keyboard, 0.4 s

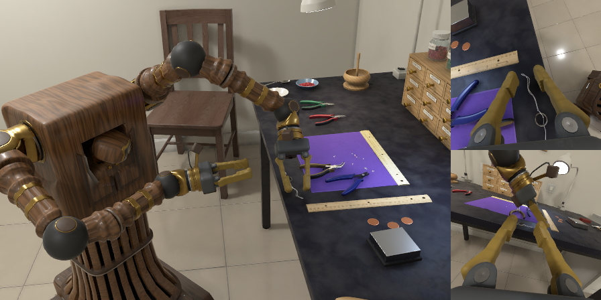R 13 627 975, 99 -8 15, 15 0 -99, 33. L 146 655 925, 5 68 -73, -100 0 -7, 30. Camera 1434, -3 50 86, 100 6 0

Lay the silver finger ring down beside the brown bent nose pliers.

L> r15 w4
